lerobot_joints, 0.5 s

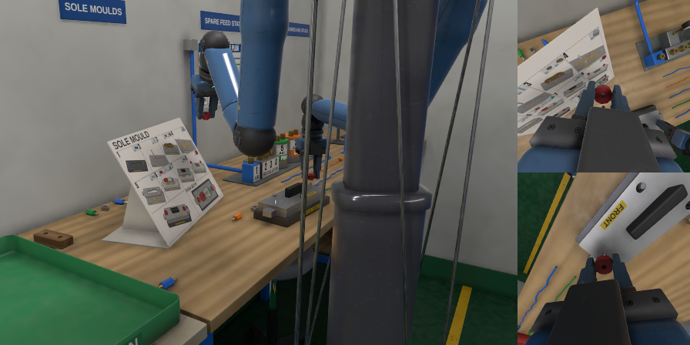R joints -35 18 80 0 -98 -162, 461 52 92, 0 0 -100, -29 96 0, 31. L joints 27 1 137 2 -111 2, 428 385 296, 42 18 -89, 46 -89 3, 31. Torso joints 831. Base. Camera -899 240 477, 96 -1 -27, -1 -100 1
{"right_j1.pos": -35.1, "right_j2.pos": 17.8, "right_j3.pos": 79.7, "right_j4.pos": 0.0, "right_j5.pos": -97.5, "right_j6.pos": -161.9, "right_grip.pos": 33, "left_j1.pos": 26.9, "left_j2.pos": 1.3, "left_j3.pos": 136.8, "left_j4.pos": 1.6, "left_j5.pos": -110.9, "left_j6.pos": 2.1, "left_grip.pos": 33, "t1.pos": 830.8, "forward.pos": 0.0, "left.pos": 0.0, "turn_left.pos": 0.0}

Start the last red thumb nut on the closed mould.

{"right_j1.pos": -35.1, "right_j2.pos": 17.7, "right_j3.pos": 79.8, "right_j4.pos": 0.0, "right_j5.pos": -97.6, "right_j6.pos": -161.9, "right_grip.pos": 17, "left_j1.pos": 12.8, "left_j2.pos": -11.2, "left_j3.pos": 136.1, "left_j4.pos": 4.0, "left_j5.pos": -106.2, "left_j6.pos": -1.4, "left_grip.pos": 17, "t1.pos": 830.8, "forward.pos": 0.0, "left.pos": -0.1, "turn_left.pos": 0.0}
